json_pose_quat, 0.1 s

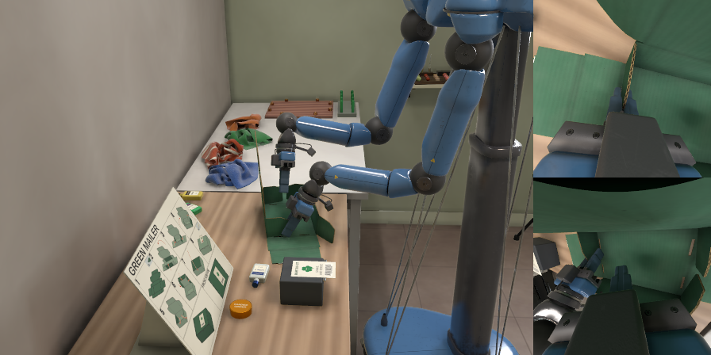R 533 -93 109, 10 45 -89, 16 -89 -43, 0. L 534 37 20, 51 3 -86, 8 -100 1, 6. Base. Camera 616 1572 871, -2 -92 -39, -100 3 -4
{"right": {"position": [0.533, -0.093, 0.109], "rotation": [0.225, -0.969, -0.068, -0.070], "gripper": 0.000}, "left": {"position": [0.534, 0.037, 0.020], "rotation": [0.007, -0.964, -0.037, -0.264], "gripper": 0.006}, "base": [0.000, 0.000, 0.000]}

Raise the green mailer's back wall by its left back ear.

{"right": {"position": [0.536, -0.148, 0.120], "rotation": [0.175, -0.981, -0.070, -0.051]}, "left": {"position": [0.535, 0.039, 0.010], "rotation": [0.009, -0.965, -0.037, -0.258]}}
